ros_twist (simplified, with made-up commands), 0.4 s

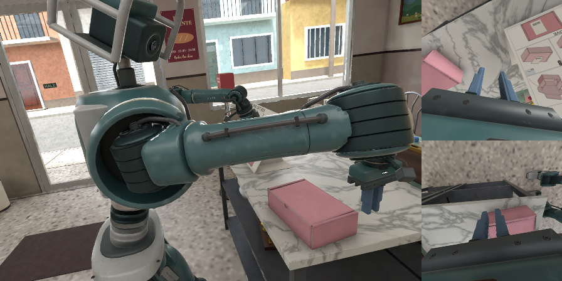R 552 -189 143, 0 2 -100, -100 -4 0, 15. L 480 305 198, 33 -4 -94, 62 76 19, 31. Base. Camera 69 -612 530, 21 93 -30, 96 -25 -11

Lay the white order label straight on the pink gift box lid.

right_twist: {linear: {x: 0.001, y: -0.002, z: -0.002}, angular: {x: 0.00, y: 0.00, z: 0.00}}
right_gripper: {position: 0.000}
left_twist: {linear: {x: -0.023, y: 0.043, z: 0.014}, angular: {x: 0.07, y: -0.07, z: -0.11}}
left_gripper: {position: 0.031}
cmd_vel: {linear: {x: 0.000, y: 0.000}, angular: {z: 0.000}}
